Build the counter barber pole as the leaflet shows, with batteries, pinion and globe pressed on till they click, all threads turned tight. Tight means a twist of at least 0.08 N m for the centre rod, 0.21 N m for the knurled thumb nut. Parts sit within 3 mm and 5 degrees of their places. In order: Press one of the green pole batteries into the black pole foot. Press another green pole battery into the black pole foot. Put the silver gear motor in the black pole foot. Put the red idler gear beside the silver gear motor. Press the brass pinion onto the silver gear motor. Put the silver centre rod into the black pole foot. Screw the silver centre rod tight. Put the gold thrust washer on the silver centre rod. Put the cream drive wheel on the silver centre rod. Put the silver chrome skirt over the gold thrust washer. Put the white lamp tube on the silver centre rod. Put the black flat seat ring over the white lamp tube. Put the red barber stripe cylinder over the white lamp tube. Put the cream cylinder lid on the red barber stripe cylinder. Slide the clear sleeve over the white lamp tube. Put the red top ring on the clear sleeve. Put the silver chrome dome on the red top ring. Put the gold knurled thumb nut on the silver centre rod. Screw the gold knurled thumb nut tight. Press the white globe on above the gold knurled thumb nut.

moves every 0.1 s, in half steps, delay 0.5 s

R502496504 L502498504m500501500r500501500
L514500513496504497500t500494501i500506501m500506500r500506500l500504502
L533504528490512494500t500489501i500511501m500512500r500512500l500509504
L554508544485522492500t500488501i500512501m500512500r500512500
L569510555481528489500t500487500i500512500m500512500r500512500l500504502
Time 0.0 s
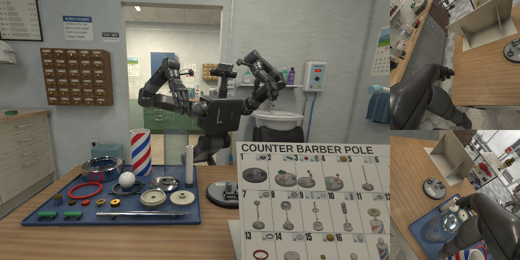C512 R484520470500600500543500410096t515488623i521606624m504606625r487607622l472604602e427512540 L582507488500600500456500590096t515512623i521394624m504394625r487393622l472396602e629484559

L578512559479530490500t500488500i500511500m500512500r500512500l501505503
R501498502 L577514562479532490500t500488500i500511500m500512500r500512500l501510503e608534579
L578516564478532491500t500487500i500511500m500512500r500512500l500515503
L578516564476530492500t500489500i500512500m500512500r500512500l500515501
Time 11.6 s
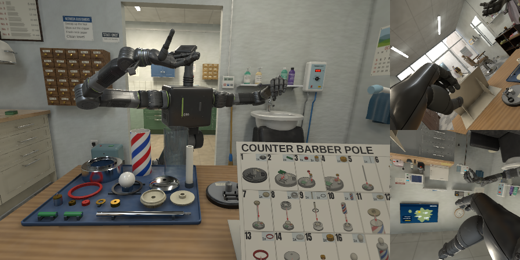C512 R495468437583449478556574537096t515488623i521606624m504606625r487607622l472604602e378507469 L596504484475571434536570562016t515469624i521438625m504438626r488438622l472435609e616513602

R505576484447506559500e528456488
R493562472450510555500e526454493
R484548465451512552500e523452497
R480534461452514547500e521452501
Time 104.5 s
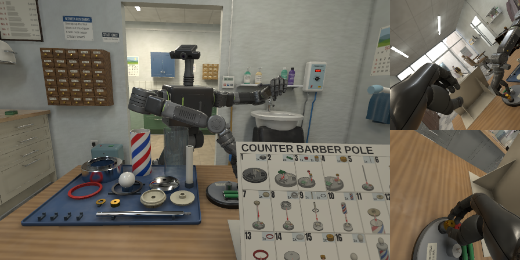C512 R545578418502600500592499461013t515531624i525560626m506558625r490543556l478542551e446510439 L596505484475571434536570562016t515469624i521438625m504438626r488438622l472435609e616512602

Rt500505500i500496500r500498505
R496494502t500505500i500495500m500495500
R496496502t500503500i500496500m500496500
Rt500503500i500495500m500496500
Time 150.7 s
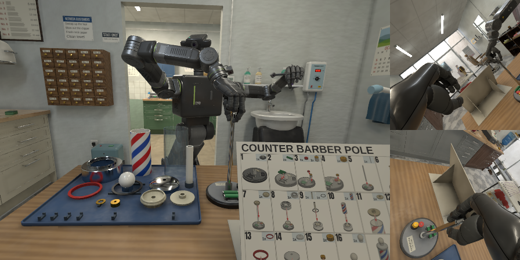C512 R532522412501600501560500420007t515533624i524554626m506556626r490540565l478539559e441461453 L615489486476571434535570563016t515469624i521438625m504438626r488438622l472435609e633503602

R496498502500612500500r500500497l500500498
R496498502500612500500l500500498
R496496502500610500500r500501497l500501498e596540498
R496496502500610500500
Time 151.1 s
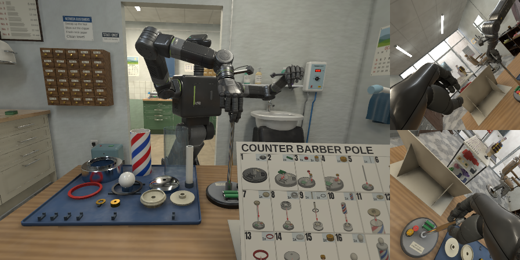C512 R532522412500600500486500401005t515535624i524554625m506556625r490540561l479539555e457454456 L615489486476571434535570563016t515469624i521438625m504438626r488438622l472435609e633503602

R496498502500610500500
R496496502501606502500r499501499l500501499
R497496504501574502500
R497496504500536500500
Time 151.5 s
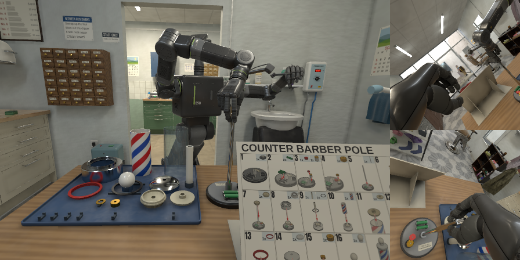C512 R532522412501600499424500435005t515535623i524554625m506556625r491540558l479540552e476457456 L615489486476571434535570563016t515469624i521438625m504438626r488438622l472435609e633503602

Rr500502499
hold
hold
R498498501500492500500t500505498i499497498m500497498
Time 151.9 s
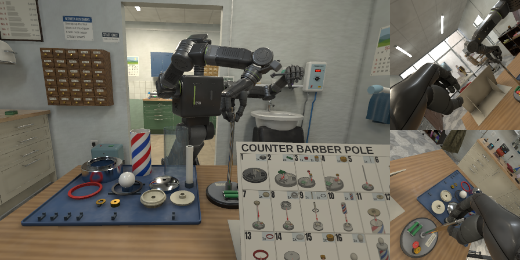C512 R532522412500600500401500487005t515535623i524554625m506556625r490541557l478541551e490467456 L615489486476571434535570563016t515469624i521438625m504438626r488438622l472435609e633503603

R498498501500484500500t500501500i500499500m500499500r500499500
R496498502500472500500t500499500i500501500m500501500
R496498500500458500500t500498500i500501500m500502500
R496498500500426500500t500498500i499502500m500502500
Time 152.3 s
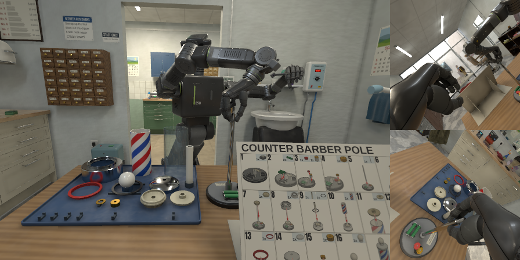C512 R532522412500600499400500491005t515535623i524554625m506556625r490543556l478541551e491468456 L615489486476571434535570563016t515469624i521438625m504438626r488438622l472435609e633502603

R497498499499398498500t500497500i500502500m500503500
R496496500501380497500t500496501i500509500m500507500r500499503l500499502
R496496500502378499500i500508500m500506500r500499504l500498505
R496496500500376500500t500499501i499505500m500504500r500499508l500499504
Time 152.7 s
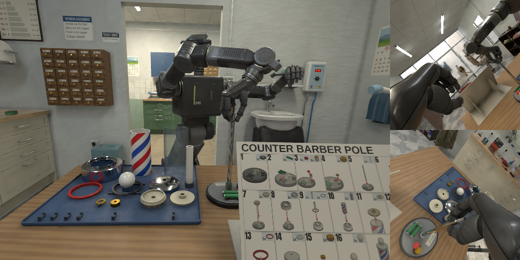C512 R532522412499600499403499475008t516533624i525556626m506557625r490542556l478541551e488465456 L615489486476571434535570563016t515469624i521438625m504438626r488438622l472435609e633502603

R498498501499376498500e384496490
R498500501499378498500l501500502
R498498501500378500500r500500502
R496498500500382500500r500500502l500500502
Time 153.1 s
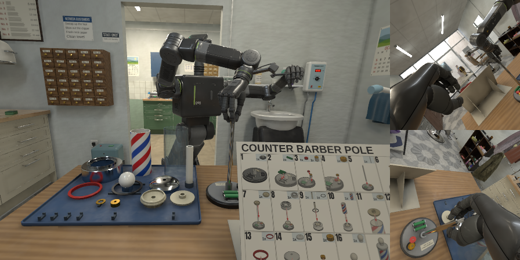C512 R532522412500600500452500413020t515529624i524564626m506564625r490541559l478540554e471458454 L615489486476571434535570563016t515469624i521438625m504438626r488438622l472435609e633503602

R496498500501390497500t500502500i500498500m500499500l500499503
R497500499501402497500t500506500i500494500m500495500
R498500496501412497500
R498498496501436497500t500506500i500494500m500495500
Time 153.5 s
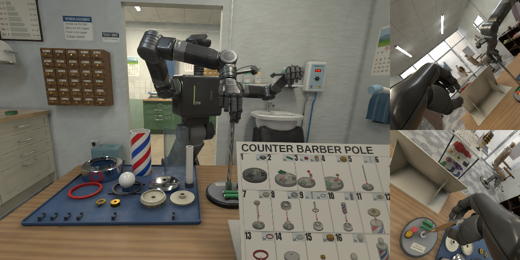C512 R532522413500600500520500402020t515529625i524564626m506564625r490541565l479540557e449460452 L615489486476571434535570563016t515469624i521438625m504438626r488438622l472435609e633503602

R496498497502460499500i500494500m500495500e489518497
Rt499501500i500494500m500495500
R497500499500498500500t499503499i500497499m500499499
R498500501500516500500t500509497i499496498m500498498r500500499
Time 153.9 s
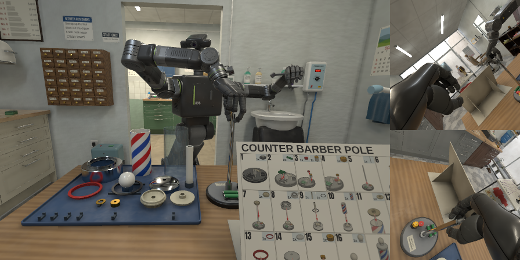C512 R532522413500600500577500436011t515534625i524559626m506561626r490541566l478539559e437469450 L614489486476571434535570563016t515469624i521438625m504438626r488438622l472435609e633503603

R498500501500532500500t500515495i498495497m500496497r500500497l501501498
R498498501500556500500t501517494i498493497m500494497
R497498499500578500500r500500497l501501497
R497498499500598500500t502515495r500500497
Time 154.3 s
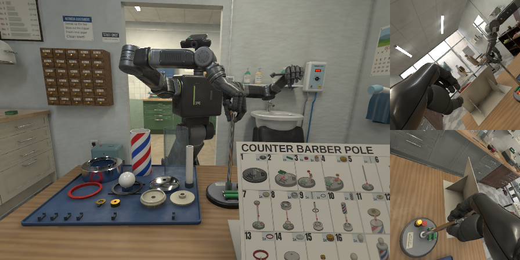C512 R532521412500600500587500450007t516534625i524555626m506557626r490541566l478539559e436472450 L615489486476571434535570563016t515469624i521438625m504438626r488438622l472435609e633503603

R499498498500612500500r500500497l500500498
R499498498500620500500r500500497l500500498e599450514
R497498499498624501500
R497498499498626501500r500500497l500501498
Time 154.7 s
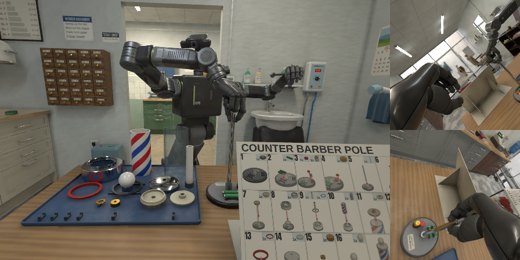C512 R532522413500600501561500421005t515536624i524555625m507558625r490541563l479540557e439466451 L615489486476571434535570563016t515469624i521438625m504438626r488438622l472435609e633503602

R497498499500628500500
R497498499500626500500r500501497l500501498
R496498500500624500500
R496498500500622500500
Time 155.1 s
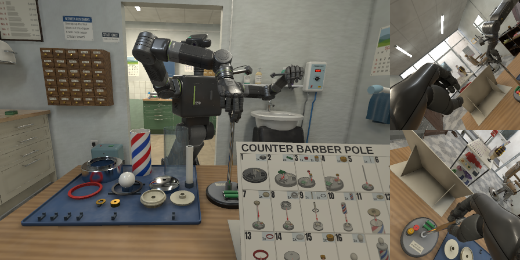C512 R532522413501600500488500401005t515536625i524555625m507557625r490541560l479540554e455458453 L615489486476571434535570563016t515469624i521438625m504438626r488438622l472435609e633503602

R496498500500612500500t503515495r499501499l500501499
R496498500503604501500e586548519
R495498503502574499500
R496496502500540500500e540514516
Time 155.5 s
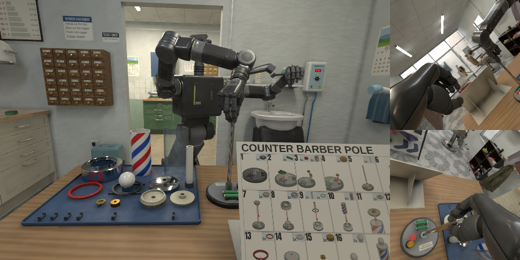C512 R532522412500600499425500434005t515536625i524555625m507557625r490541557l478541552e477459455 L615489486476571434535570563016t515469624i521438625m504438626r488438622l472435609e633503602

hold
hold
hold
R495498503502494499500t502511496i499495498m499495498r500501500
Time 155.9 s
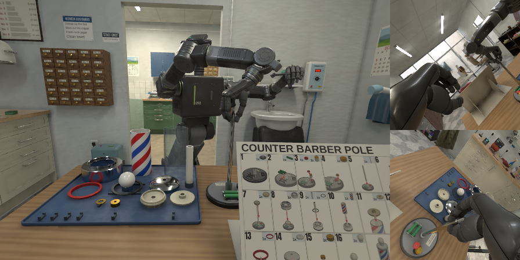C512 R532522412500600499400500498005t516536625i524555625m507557625r490542556l478542551e492468457 L615489486476571434535570563016t515469624i521438625m504438626r488438622l472435609e633503602

R495498503502486499500t500503499i500499499m500499499r500501500
R495498503502474499500t500499500i500501500m500501500r500499500
R495498503502458499500t500499500i500502500m500502500r500499500
R496498502499428498500t500499500i500502500m500503500
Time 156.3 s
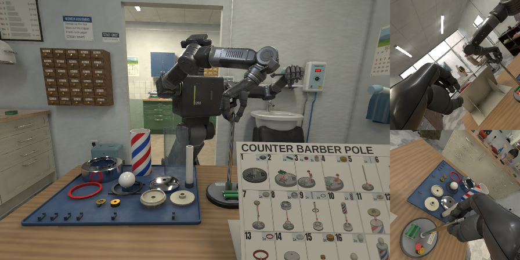C512 R532522412500600499400500500005t516536625i524555625m507557625r490542556l478542551e494468458 L615489486476571434535570563016t515469624i521438625m504438626r488438622l472435609e633502603

R496498502499400498500t499498500i500502500m500503500
R496498502500380500500t499495499i500507500m500506500r500500502l500499501e400460484
R496498502500378500500t499495499m500504500r500500504l501498503
R498498501502376499500t499497499r500499503l501497504
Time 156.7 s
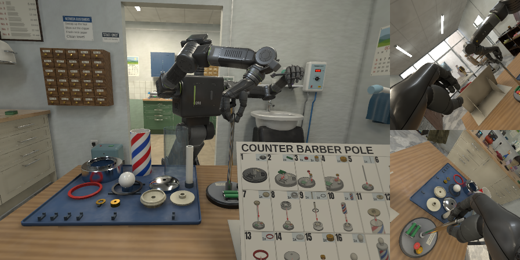C512 R532522412500600500401500484009t516534625i524556625m506558625r490542556l478542551e491465458 L615489486476571434535570563016t515469624i521438625m504438626r488438622l472435609e633502603

R498496501502376499500i499502500r500499506l501499505
R498498501500376500500t500501500
R498498501499376498500r500500504l500500503
R496500502501380497500r500500502e395534489
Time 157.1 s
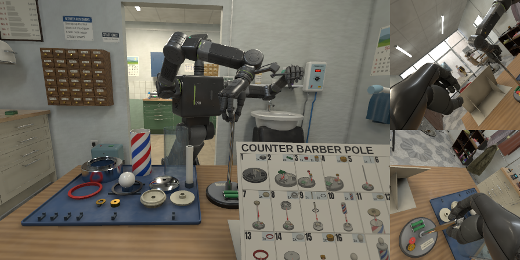C512 R531522412500600500443500418020t515529624i524563625m506564625r490541559l478540553e474457455 L615489486476571434535570563016t515469624i521438625m504438626r488438622l472435609e633502602

R496500500501386497500i500499500r500500502l500499502
R497498499501398497500t500504500i500496500m500496500
R497498499501414497500
R497500499502438499500i500495500
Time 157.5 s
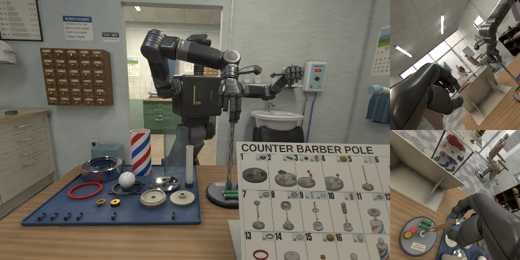C512 R532522413499600500521500402020t515529624i523564625m506564625r490540564l479539558e452459453 L615489486476571434535570563016t515469624i521438625m504438626r488438622l472435609e633503602

R496500497500462500500t500503500i500495500m500496500
Rt500503500i500495500m500496500
R498498501500500500500t500503500i500497500m500496500
R498500501502518499500t500499500i500501500m500495500
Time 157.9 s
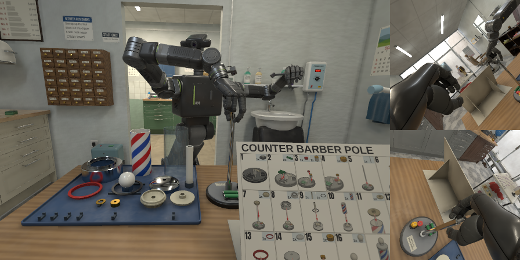C512 R532521413499600500571500430014t515532624i523561625m506561625r490540566l478539559e438467451 L615489486476571434535570563016t515469624i521438625m504438626r488438622l472435609e633502603

R496500502502534499500t500504499i500497499m500499499
R496500502500560500500t501509497i499495498m500497498r500500498l501501498
R496498502500584500500t501513496i499493498m499496497r500500497e545450513
R498498501498600501500t501508498i499495498m499496498l501501497
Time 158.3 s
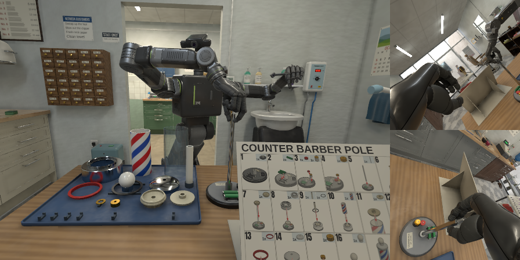C512 R532522413499600500581500441008t515534624i524557626m506558625r490540566l478539560e437470450 L615489486476571434535570563016t515469624i521438625m504438626r488438622l472435609e633502603

R498498501500614500500t502508498i499494498m500495498r500500497
R498498501500622500500i498494498r500500497l500500498
R497498499500624500500t502510497i498493498m500495498l500500498e618470516
R497498499498624501500t502511496r500500497l500500498
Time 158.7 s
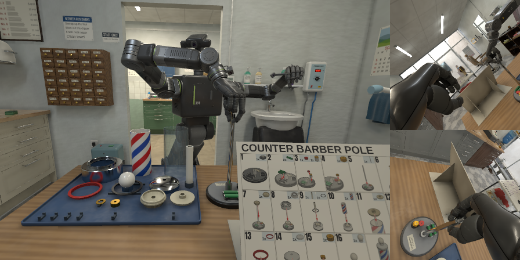C512 R531522413500600501551501414006t515536624i524557625m506557625r490540564l479539558e441464451 L615489486476571434535570563016t515469624i521438625m504438626r488438622l472435609e633503603

R497498499498624501500i498493497l500501498
R497498499500624500500r500501497l500501498
R496498500500622500500
R496496502501616502500r500501498l500501498
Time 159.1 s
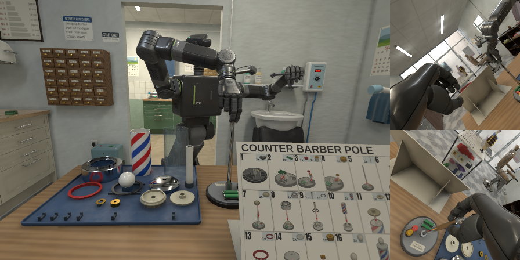C512 R532522413500600501485501401006t515536624i524556625m506557625r490540561l479540555e459457454 L615489486476571434535570563016t515469624i521438625m504438626r488438622l472435609e633503602

R496496502501598502500
R495498503500584500500e569540512
R495498503500570500500r500501499e564524523
R495496503500544500500
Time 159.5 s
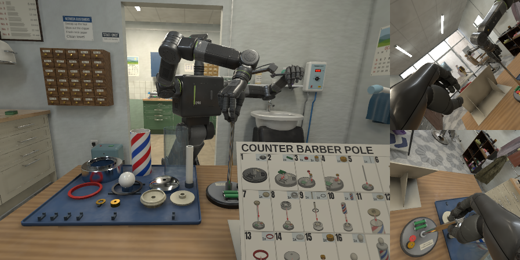C512 R532522412501600500413501451006t515535624i524556625m506556624r490541558l478541553e480460456 L615489486476571434535570563016t515469624i521438625m504438626r488438622l472435609e633502602

R496496502
hold
hold
Ri499494498m500497498r499501499
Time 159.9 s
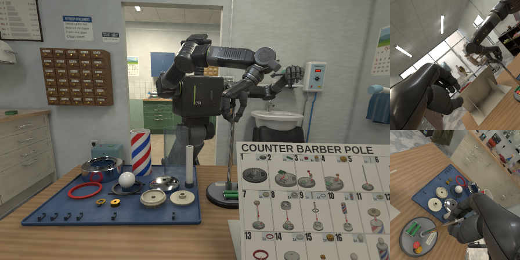C512 R532522412500600500400500503005t515535624i524556625m506556624r490542556l478542551e493467458 L615489486476571434535570563016t515469624i521438625m504438626r488438622l472435609e633502603

R496496502500494500500t501505498i499497499m500499499
R496498502500486500500t500499500i499500500m500501500r500499500
R496498500500472500500i500501500r501499500e479488495
R496498500500456500500t500498500i500502500m500501500
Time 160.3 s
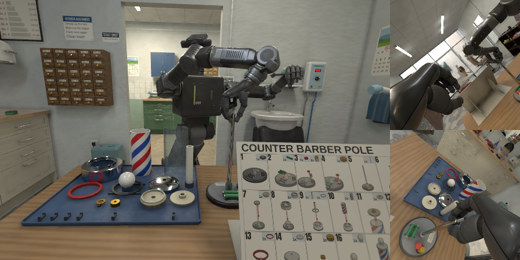C512 R532522412500600500400500507006t515535624i524556625m506556624r490542556l478542551e496468459 L615489486476571434535570563016t515469624i521438625m504438626r488438622l472435609e633502603

R496498500499428498500t500498500i500502500m500502500
R496498500499400498500t500497500i500503500m500504500e424446492
R496496502500380500500t500497500i500503500m500504500e401452486
R498496501500376500500i500504500m500504500r500500502l500499501
R498496501499376498500t500499500m500503501r499499504l500500503
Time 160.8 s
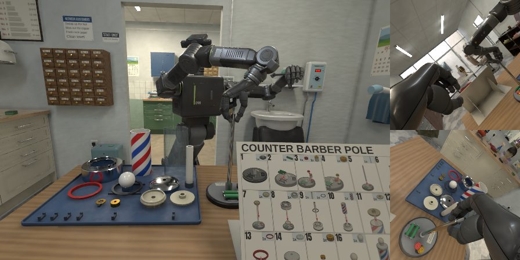C512 R532522412500600501400500491009t515533624i524558625m506557624r491542556l478542551e493466458 L615489486476571434535570563016t515469624i521438625m504438626r488438622l472435609e633502603

R498498501501378497500r499501505l500499503
R496498502502378499500i500501500m500502501r499499506l501497504
R496498502500378500500i500501500r500500504l501498504e385516487
R496500502500378500500
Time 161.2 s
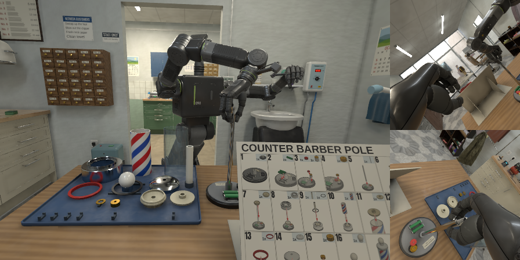C512 R532522412499600500430500428016t515530624i524561625m506561624r491542556l478541551e476457456 L615489486476571434535570563016t515469624i521438625m504438626r488438622l472435609e633503602

R498498501501382497500t500501501i500498500m500497500r500499503l500500503
R497498499501396497500t500504501i500495500m500495500
R496500497501414497500t500504500m500495500l500500502
R496500497499440498500t500506500i500495500m500495500
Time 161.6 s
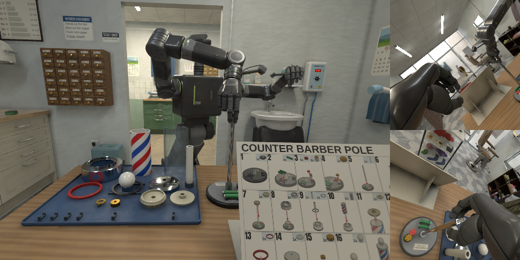C512 R532522413499600501493501400019t515530624i524563625m506564625r490541562l478539556e454457454 L615489486476571434535570563016t515469624i521438625m504438626r488438622l472435609e633503602

R498500496499464498500t500506500i500495500m500494500
Ri500495500m500494500
R498500501502502499500t500503499i500499499m500499499e504492503
R496500502503520501500t500508497i499498499m500497498r500500499l501500499e510480506
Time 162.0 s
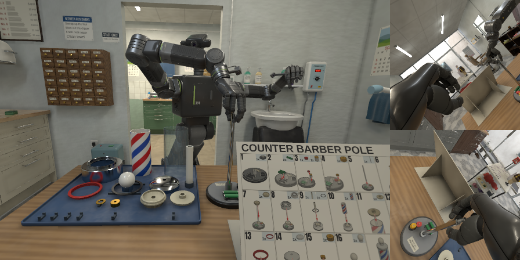C512 R532522413499600500567501426013t515532625i524560625m506560626r490540566l478539559e439465451 L614489486476571434535570563016t515469624i521438625m504438626r488438622l472435609e633502603

R496500502501538502500t501512496i499497498m500496497r500500497l501500497
R498500501500564500500t501511496
R498498501500590500500t501510497i499495498m500494497r500500497l501500497
R498498501500606500500t501510497r500500497l501501497
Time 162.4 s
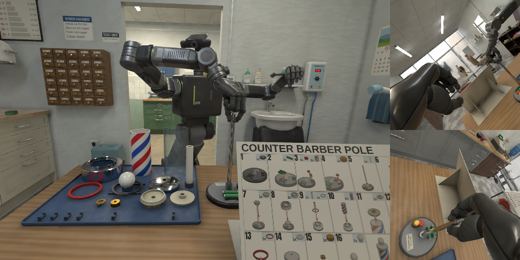C512 R532522412500600500577500437007t515534625i524556626m506556626r490540566l478539560e437468451 L615489486476571434535570563016t515469624i521438625m504438626r488438622l472435609e633502603

R500498500500616500500t501511496i499494498m499493497
R499498498498620501500t501513496i499493498m499492497r500500497l500500498e612466517
R497498499498622501500t502514495r500501497l500500498
R497498499498620501500l500500498
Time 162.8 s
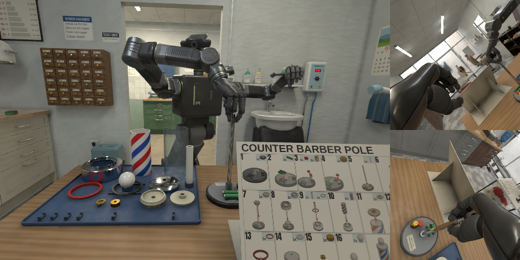C512 R531522413500600501549501413006t515536624i524557625m506557625r490540563l479539557e443462452 L615489486476571434535570563016t515469624i521438625m504438626r488438622l472435609e633503602

R497498499500620500500r500501498l500501498
R496498500502622499500r500501498
R496498500502620499500
R496498502501610502500
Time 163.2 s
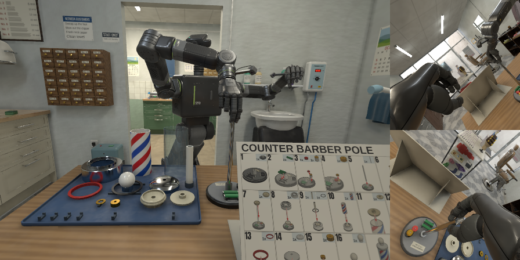C512 R532522413500600500484500401005t515536624i524556625m506556625r490540560l479539554e462455455 L615489486476571434535570563016t515469624i521438625m504438626r488438622l472435609e633503602

R496498502501592502500m500494497r499501499l500501499
R496498502501580502500e570540518
R496498502502560499500e554524522
R496496502499532498500
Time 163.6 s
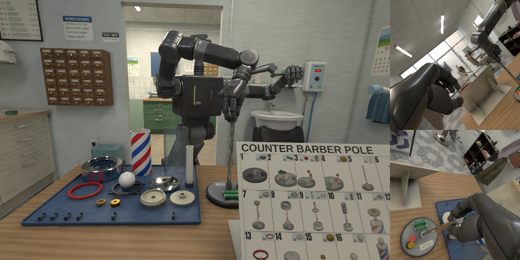C512 R532522412501600500414501450005t515536624i524556625m506556625r490541557l479540552e482460456 L615489486476571434535570563016t515469624i521438625m504438626r488438622l472435609e633503602

R496498502499510498500
hold
hold
R496498500500494500500t501511497i499496499m500495498r500501500
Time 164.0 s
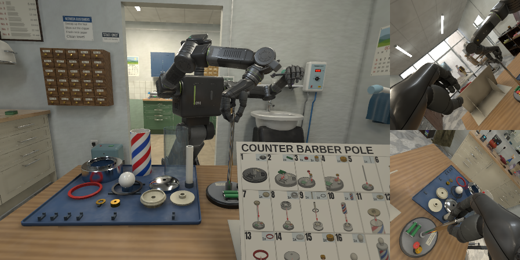C512 R532522412500600500400500498005t515536624i524556625m506556625r490542556l478541551e495468458 L615489486476571434535570563016t515469624i521438625m504438626r488438622l472435609e633502602

R496498500501488502500t500504499i499499499m500498499
R496498500500474500500t500499500i500501500m500501500r500499500e482486496
R496498500500458500500t500499500r500499500
R496498500500428500500t500498500i500502500m500502500
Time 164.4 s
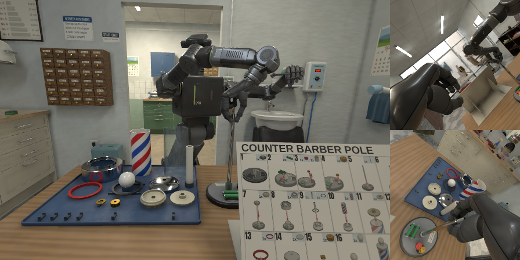C512 R532522412500600500400500507005t515536624i524556625m506556625r490542556l478541551e496468459 L615489486476571434535570563016t515469624i521438625m504438626r488438622l472435609e633502603

R496500500502400499500t500498500i500502500m500503500e427450490
R496498502502382499500t499495500i500506500m500508500r500500501l500499501e401456483
R498496501499376498500t499495499i500506500m500507500r500500502l501498503
R498496501499376498500t499497500m500504500r500499506l501498505
